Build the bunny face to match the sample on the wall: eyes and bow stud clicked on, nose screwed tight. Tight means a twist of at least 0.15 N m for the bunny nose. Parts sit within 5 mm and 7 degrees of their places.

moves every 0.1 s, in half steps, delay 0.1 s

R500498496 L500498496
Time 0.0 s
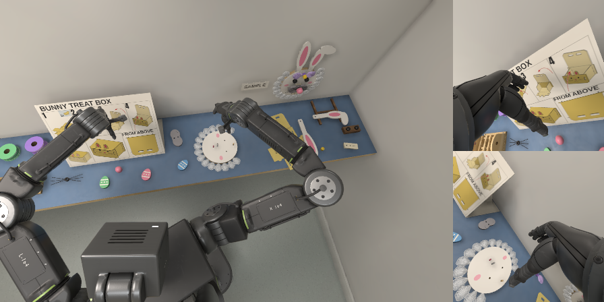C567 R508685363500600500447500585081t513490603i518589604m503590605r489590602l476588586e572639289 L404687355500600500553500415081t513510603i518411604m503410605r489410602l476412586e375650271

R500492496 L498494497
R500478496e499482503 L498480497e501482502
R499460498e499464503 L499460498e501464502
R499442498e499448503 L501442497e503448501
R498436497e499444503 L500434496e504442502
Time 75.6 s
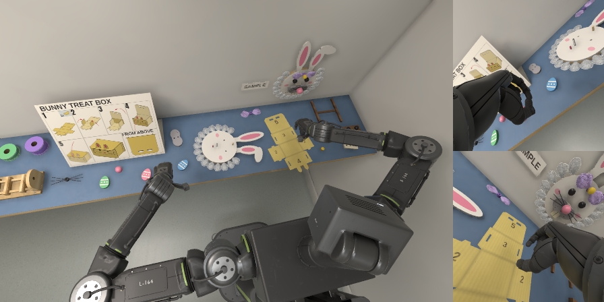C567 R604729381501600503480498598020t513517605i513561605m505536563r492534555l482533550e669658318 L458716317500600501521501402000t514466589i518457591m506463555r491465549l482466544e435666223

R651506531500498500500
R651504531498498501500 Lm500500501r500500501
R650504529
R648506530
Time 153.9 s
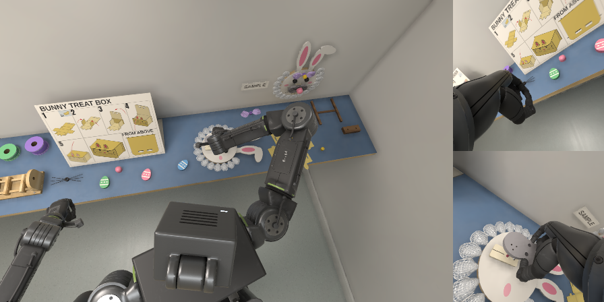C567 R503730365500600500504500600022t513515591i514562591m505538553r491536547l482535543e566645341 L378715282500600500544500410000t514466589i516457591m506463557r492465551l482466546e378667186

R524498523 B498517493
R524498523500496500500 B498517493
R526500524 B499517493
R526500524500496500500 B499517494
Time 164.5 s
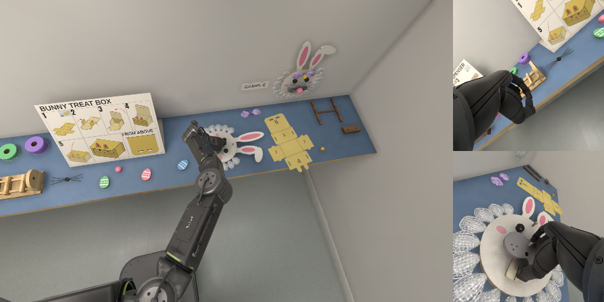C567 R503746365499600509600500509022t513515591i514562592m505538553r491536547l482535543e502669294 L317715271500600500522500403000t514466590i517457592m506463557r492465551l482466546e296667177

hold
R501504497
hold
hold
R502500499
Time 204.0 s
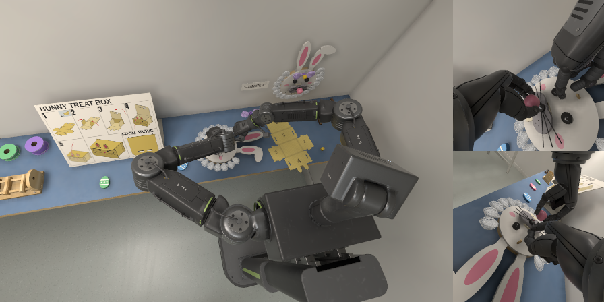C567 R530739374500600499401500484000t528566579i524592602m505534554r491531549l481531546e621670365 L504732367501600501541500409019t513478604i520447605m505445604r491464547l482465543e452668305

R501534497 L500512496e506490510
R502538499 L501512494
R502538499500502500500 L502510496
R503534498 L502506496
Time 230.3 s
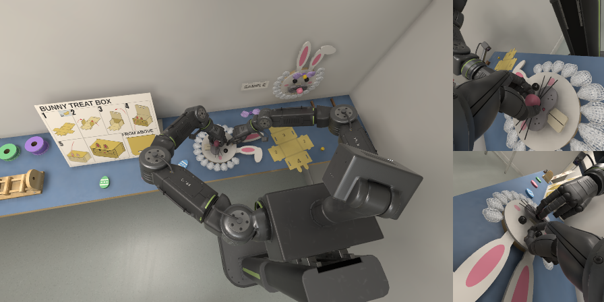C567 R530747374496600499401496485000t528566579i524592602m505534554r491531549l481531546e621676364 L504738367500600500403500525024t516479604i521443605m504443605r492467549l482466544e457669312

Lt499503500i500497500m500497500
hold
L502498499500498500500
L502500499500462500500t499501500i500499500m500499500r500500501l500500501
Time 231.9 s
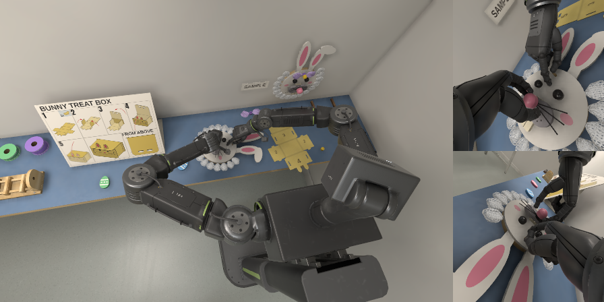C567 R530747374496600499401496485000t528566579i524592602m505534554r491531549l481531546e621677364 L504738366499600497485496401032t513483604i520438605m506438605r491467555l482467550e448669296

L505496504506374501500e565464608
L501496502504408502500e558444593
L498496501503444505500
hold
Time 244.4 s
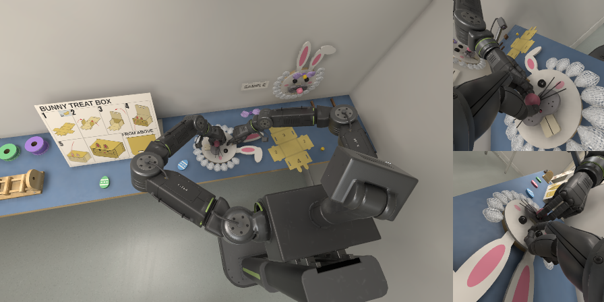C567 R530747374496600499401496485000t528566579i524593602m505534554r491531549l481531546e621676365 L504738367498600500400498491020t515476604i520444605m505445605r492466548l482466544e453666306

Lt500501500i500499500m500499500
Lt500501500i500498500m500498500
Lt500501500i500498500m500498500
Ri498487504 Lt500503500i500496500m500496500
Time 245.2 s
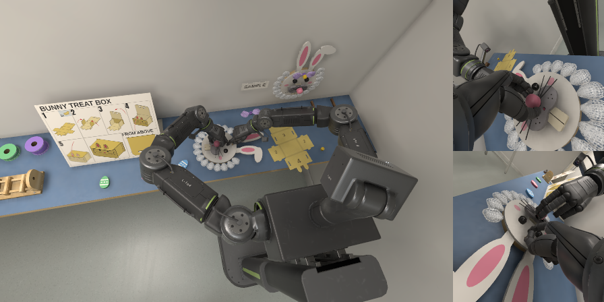C567 R530747374496600499401496485000t528566579i524592602m505534554r491531549l481531546e621676365 L504738367500600500403500525031t515482605i520438606m505439605r492467549l482467544e456669311

L500500500500380500500
Ri498488503e490500499 L499500498500358500500i500499500r500500503e457458430
L502498499502360499500l500500501
Ri498488503 L503496498502376496500r500500502l500500502e483448466
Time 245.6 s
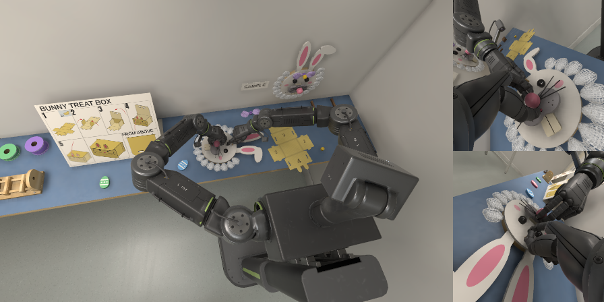C567 R530747374496600499401496485000t528566579i524592602m505534554r491531549l481531546e621676365 L503739367497600499403497475032t513483605i520439606m505438605r492466553l483467547e451665303

Ri498488503 L508494497504392495500r500500502e484480470
Re488496500 L511496495503394493500e483528466
Re490496499 L508496497502384496500l500500501e486558471
L504496502504368500500e495566489
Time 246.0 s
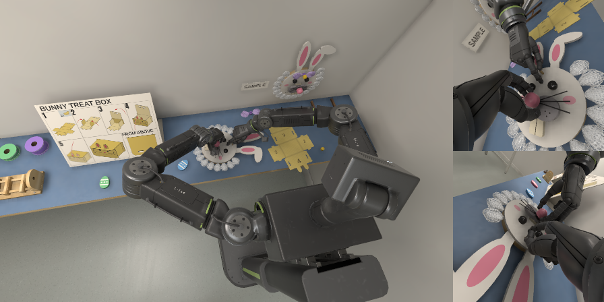C567 R530747374496600499401496485000t528566579i524592602m505534554r491531549l481531546e621676364 L504739366499600497442497418032t513483605i520438606m505438605r492466555l482467549e448663296

L500492507507356500500
L499492510508352502500e527542551
Ri499488503 L500494507507358500500e543522577
L503496505506368501500e561474606
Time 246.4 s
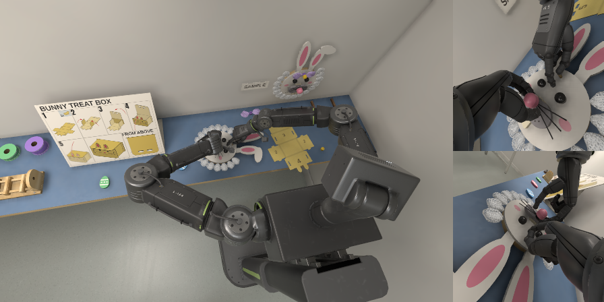C567 R530747374496600499401496485000t528566579i524592602m505534554r491531549l481531546e621676364 L504738366500600498512498401033t513483605i520438606m505438606r492466555l482467550e451671301

L501498502504400502500e561450599
L498496501503438505500
hold
hold
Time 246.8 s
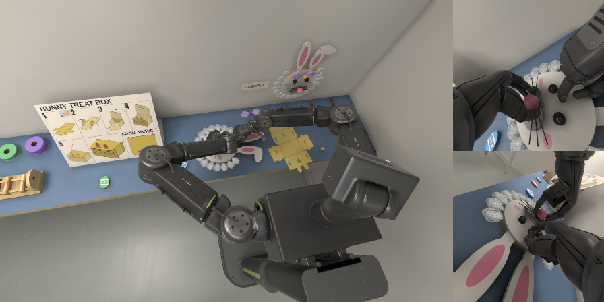C567 R530747374496600499401496485000t528566579i525593602m505534554r491531549l481531546e621676364 L505738367501600500557499418032t513483605i520438606m505438605r492466555l482467550e457666312

Ri498487504
L499500498498498501500
hold
hold
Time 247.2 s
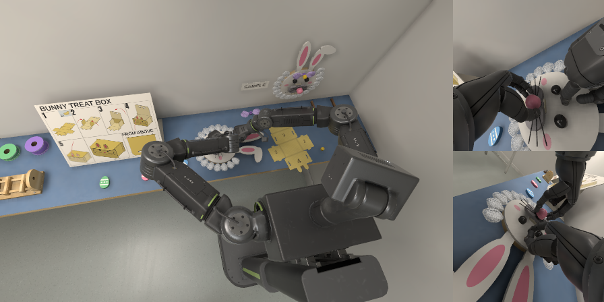C567 R530747374496600499401496485000t528566579i524592602m505534554r491531549l481531546e621676364 L504738367500600500562500421032t513483605i520438606m505438605r492466555l482467550e458664313

L502500499t500499500i500502500m500502500e507492507
Lt500495500i500506500m500505500e505486508
Lm500505500
L502500499t500495500i500506500m500506500
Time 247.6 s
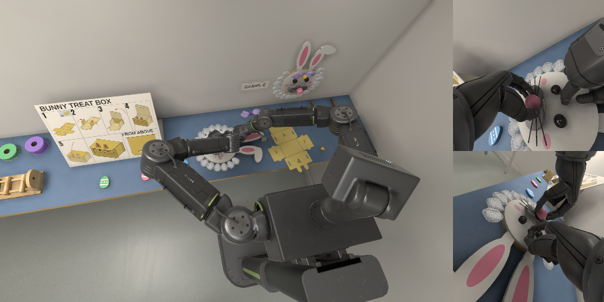C567 R530747374496600499401496485000t528566579i524592602m505534554r491531549l481531546e621676364 L504738367500600500562500421025t513480605i520442606m505442606r492466555l482467550e459663314

Lt500498500i500506500m500506500
L500500500500508500500t500501500i500501500m500503500
L500500500500546500500t500492498i499504498m500503498
L502500499499590498500t501484496i499507498m500506497r500500498l500500498e460484443
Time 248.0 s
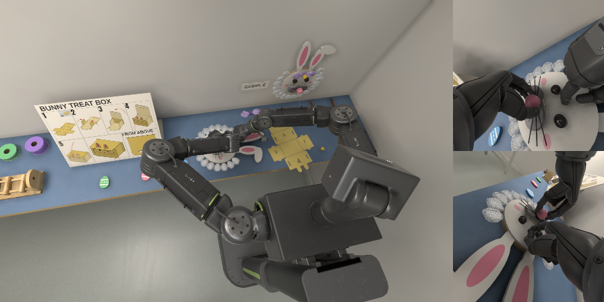C567 R530747374496600499401496485000t528566579i524592602m505534554r491531549l481531546e621676364 L504738367500600500557500418023t513480605i520444606m505445606r492466555l482467550e458662313

L502500499499626498500t502478493i499510497m500508496l501500498e444484417
Ri498487504 L501498497499644498500t502480494r500500497e443492408
Re488498500 L501500497501646497500t502480494i499511497m500509497l501500498e457496423
L502500496502644496500i498511497r500500498
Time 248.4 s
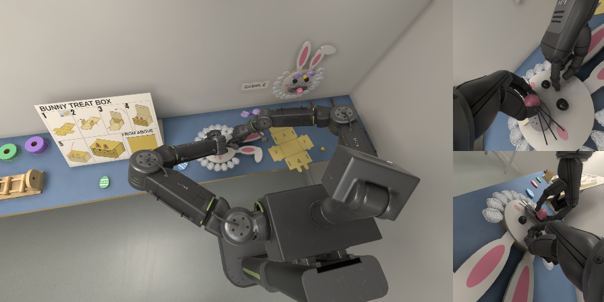C567 R530747374496600499401496485000t528566579i524592602m505534554r491531549l481531546e621676364 L504738366500600497501497400020t513477604i520445605m505445605r492466553l483467548e452660304

L502498499504626495500r500500498l500500498
L498498501505606497500e511450514
Ri497488503 L499496506506588499500t506482495m500512496r500500498l500500498e507490512
L499498506504580500500e498538501
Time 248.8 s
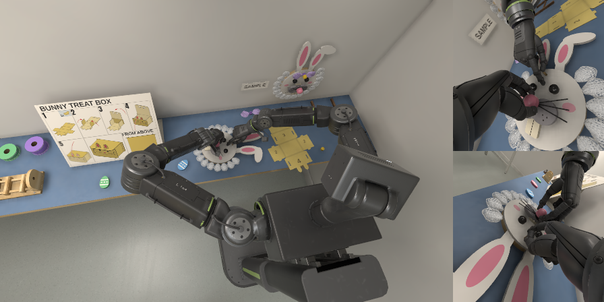C567 R530747374496600499401496485000t528566579i525592602m505534554r491531549l481531546e621676364 L504739366499600498438498421020t511477604i520445606m505444605r492466551l483467546e450654300

L499498503502594499500t504482494m500510496r500500498l500499498
L501498502501616497500
L502498499500638496500
L503498501499648494500t499483495m500508497r500499499
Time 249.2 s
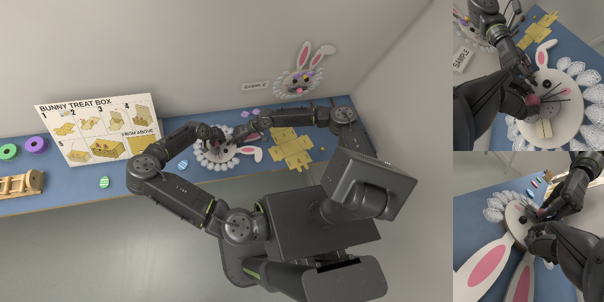C567 R530747374496600499401496485000t528566579i524593602m505534554r491531549l481531546e621677365 L504739367497600499408497462020t515477604i520444606m504445605r492467549l482467544e450661301

L503496501499622494500t499492498i499505499m500504499
Ri498487503 L503496501500578496500t500501500i500499500m500499500r500500501
Lt500501500r500501501
L502498499t500501500i500498500m500498500
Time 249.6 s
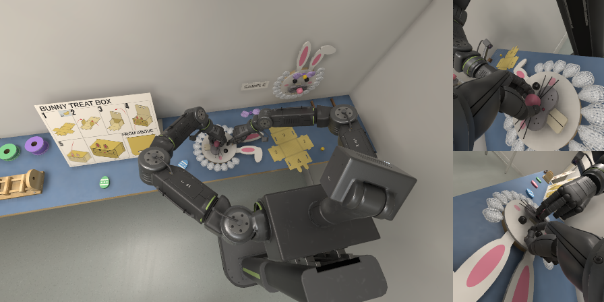C567 R530747374496600499401496484000t528566579i524592602m505534554r491531549l481531546e621677365 L504738367500600500402500521022t516479605i520443606m504444605r492466549l482466544e456669310

Lt499501500i500498500m500498500
Lt499503500i500496500m500496500
Lt498505500i500496500m500495500r500500503l500500502
Lm501496500l500501503
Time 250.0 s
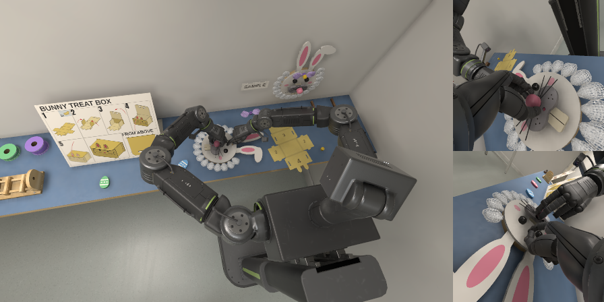C567 R530747374496600499401496485000t528566579i524592602m505534554r491531549l481531546e621677365 L504738367500600500403500524028t515481605i520440606m504441605r492467549l482466544e456669311

Ri498487504 L500500500500468500500t498501500l499499504e489490486
L500500500500422500500r499500502l500500504
L500500500500382500500r499499503l500500503
L499500498501358502500i500501499e457458430
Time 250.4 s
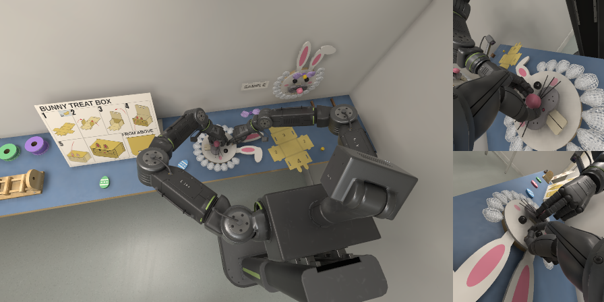C567 R530747374496600499401496485000t528566579i524593602m505534554r491531549l481531546e621676365 L504739367499600500400499494033t513483605i520438606m505438605r492467553l482467549e453667306

L501498497502362499500r500500502
L503494498502376496500r500500501l500500501
L510496496503392493500e484478470
Re487498501 L510496496501394494500e484526467
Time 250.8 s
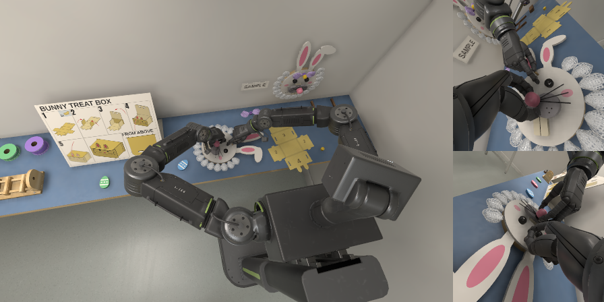C567 R530747374497600499401496485000t528566579i524592602m505534554r491531549l481531546e621676364 L503739366497600498423497436032t513483605i520439605m505438605r492466555l482467550e450661300

Re487498501 L508498497502384496500e486560471
L502496503504368500500
L500492507507354500500
L499492510508350502500e528542553
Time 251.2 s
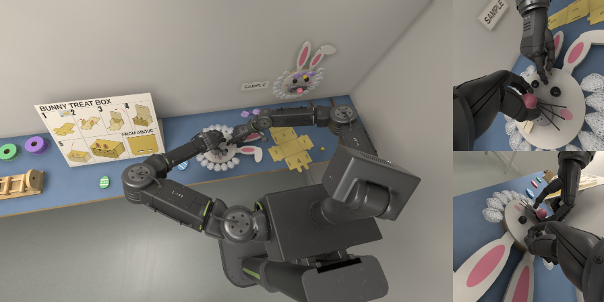C567 R530747374496600499401496485000t528566579i524592602m505534554r491531549l481531546e621676364 L504739365499600496473496404032t513483605i520439605m505438605r492466555l482467550e448666296

L500492507508358502500e543524577
L503496505506370501500e565474608
L502496503504400502500e562446600
L498496501502438503500
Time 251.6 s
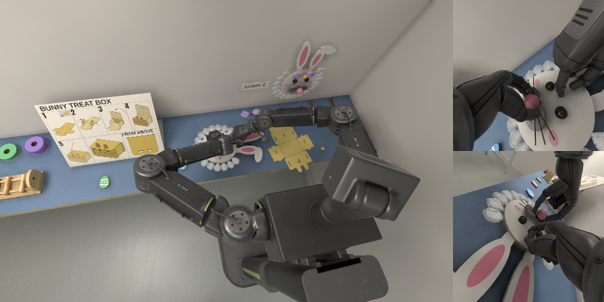C567 R530747374496600499401496485000t528566579i524592602m505534554r491531549l481531546e621676365 L505739366502600499546498411032t513483605i520439605m505438605r492466555l482467550e453670305

hold
hold
hold
hold
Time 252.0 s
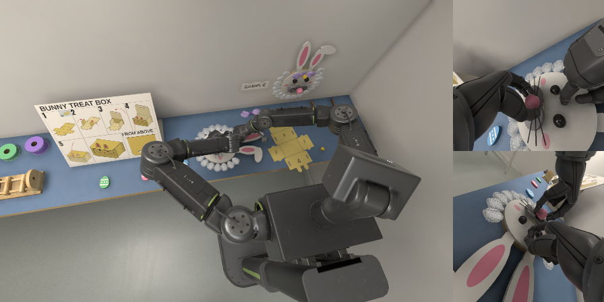C567 R530747374496600499401496485000t528566579i524592602m505534554r491531549l481531546e621675364 L504738367501600500562500421032t513483605i520439605m505438605r492466555l482467550e458664313

L500500500499500503500t500498500i500501500m500502500e505490508
L500502500498500504500t500494500i500504500m500506500e510486513
Le512484511
Lt500494500i500504500m500506500e509482511
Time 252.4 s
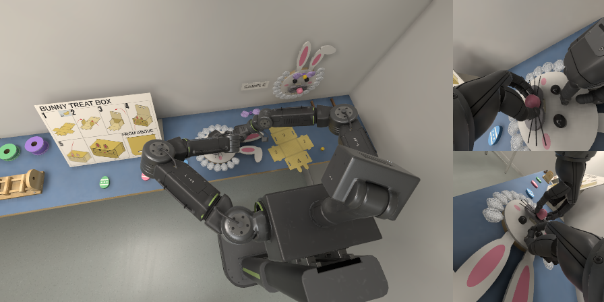C567 R530747374496600499401496485000t528566579i524592602m505534554r491531549l481531546e621676365 L504738366500600500562500421026t513480605i520441605m505441606r492466555l482467550e458663314

Lt500500499i500504500
L500500500500506500500i500504500m500500499e506478506
Ri499487503 L500500500500544500500t500497499i499500500m500502499e481478477
L502500499499590498500t500489498i499502499m500505498r500500499l501500499e455496439
